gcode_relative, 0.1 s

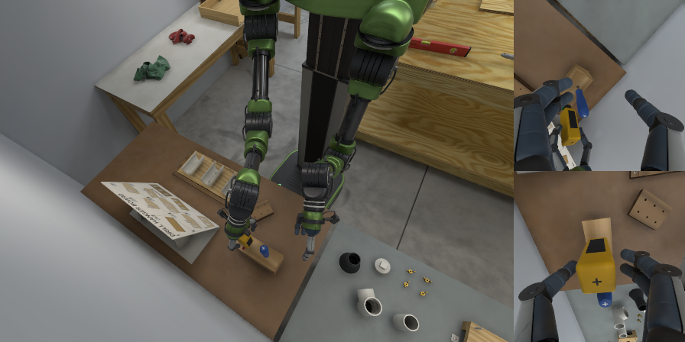R 701 138 1047, -2 1 -100, -100 -7 2, 60, tips 0 -39 145, 12 38 147, -12 38 147. L 611 323 1101, 42 7 -91, 69 63 36, 75, tips 0 47 146, 12 -46 147, -12 -46 146. Base. Camera 802 402 1907, -34 -39 -86, -62 78 -11

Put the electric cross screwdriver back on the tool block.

T1 G91 G1 X-10.3 Y-1.4 Z17.0 A0.0 B0.0 C0.0 S59.6
T2 G91 G1 X-7.4 Y5.3 Z0.5 A0.0 B0.0 C0.0 S75.6
